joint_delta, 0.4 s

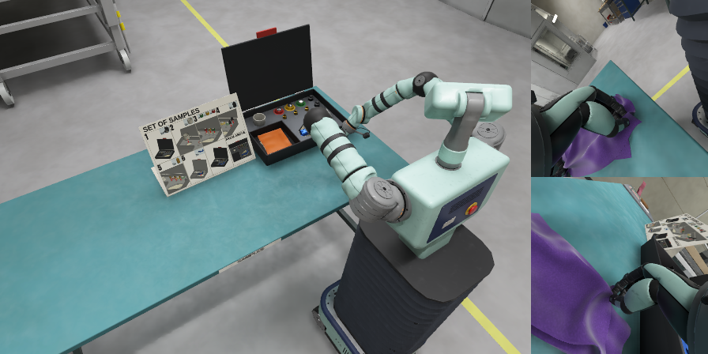R joints 97 34 -130 74 5 25 78, 534 -77 17, 0 2 -100, 25 97 2, 0, tips 14 37 102, 18 47 104, 3 45 102. L joints 109 20 -130 106 -34 -10 138, 343 -51 18, 0 -1 -100, 0 100 -1, 0, tips 14 -36 102, 19 -48 104, 4 -47 103. Torso joints 288. Base. Camera -321 802 1180, 57 -34 -75, -52 -85 0

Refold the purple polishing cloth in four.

R548512477528498512522500t501511495i499490496m500499500 L545510512520519529501500t501489496i498510496m500502499 B500500500
